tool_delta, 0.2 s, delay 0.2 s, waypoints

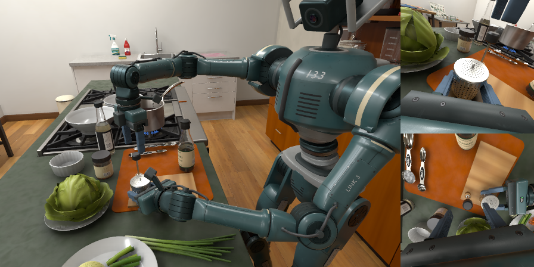R -205 360 668, -1 100 0, 68 1 -73, 69. L -184 480 599, -67 31 68, 71 0 70, 55. Base. Camera 513, 0 44 90, 100 1 0

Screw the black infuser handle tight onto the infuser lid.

R500500542500500500476 L500500500500501500485 B500500500
